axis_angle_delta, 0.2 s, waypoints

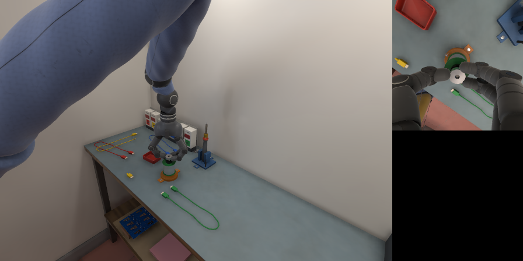R 395 -705 871, 0 -1 -100, -37 -93 1, 17, tips 0 -24 158, 15 13 160, -15 19 159. Base. Camera -292 -547 1354, 83 -33 -45, -35 -94 4

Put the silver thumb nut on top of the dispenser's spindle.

position: -0.3 0.1 -0.1; rotation: 0.00 0.00 -1.00 21.0; gripper: 0.3; thumb: 0.0 0.7 -0.3; index: 0.0 -0.5 -0.2; middle: 0.0 -0.6 -0.2
base: 0.0 0.0 0.0
